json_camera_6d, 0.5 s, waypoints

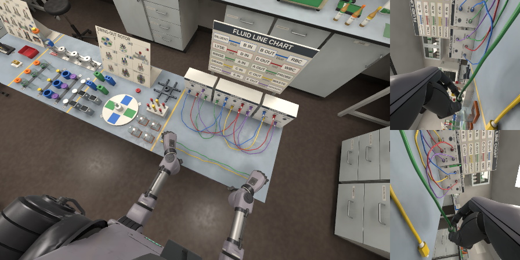R 373 265 817, 78 21 59, 28 -96 -3, 1, tips 13 36 124, 21 58 125, 5 45 63, -12 43 56, -28 40 51. L -177 30 893, -59 -30 75, -39 92 6, 1, tips 13 -36 124, 21 -58 126, 5 -45 63, -12 -43 56, -28 -40 51. Base. Camera 926, 0 -36 -93
{"right": {"position": [0.373, 0.265, 0.817], "rotation": [-0.562, -0.186, 0.806, 0.276, -0.961, -0.029], "gripper": 0.001, "thumb": [0.013, 0.036, 0.124], "index": [0.021, 0.058, 0.125], "middle": [0.005, 0.045, 0.063], "ring": [-0.012, 0.043, 0.056], "little": [-0.028, 0.040, 0.051]}, "left": {"position": [-0.177, 0.030, 0.893], "rotation": [0.706, 0.258, 0.659, -0.393, 0.918, 0.062], "gripper": 0.001, "thumb": [0.013, -0.036, 0.124], "index": [0.021, -0.058, 0.126], "middle": [0.005, -0.045, 0.063], "ring": [-0.012, -0.043, 0.056], "little": [-0.028, -0.040, 0.051]}, "base": [0.000, 0.000, 0.000]}

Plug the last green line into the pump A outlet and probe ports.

{"right": {"position": [0.378, 0.241, 0.782], "rotation": [-0.667, 0.033, 0.744, -0.146, -0.985, -0.087], "gripper": 0.000, "thumb": [0.019, 0.062, 0.113], "index": [0.019, 0.033, 0.113], "middle": [0.005, 0.045, 0.063], "ring": [-0.012, 0.042, 0.056], "little": [-0.027, 0.039, 0.051]}, "left": {"position": [-0.128, 0.016, 0.852], "rotation": [0.631, 0.495, 0.597, -0.725, 0.650, 0.227], "gripper": 0.000, "thumb": [0.019, -0.063, 0.113], "index": [0.019, -0.032, 0.112], "middle": [0.005, -0.044, 0.063], "ring": [-0.012, -0.043, 0.056], "little": [-0.027, -0.039, 0.052]}, "base": [0.000, 0.000, 0.000]}
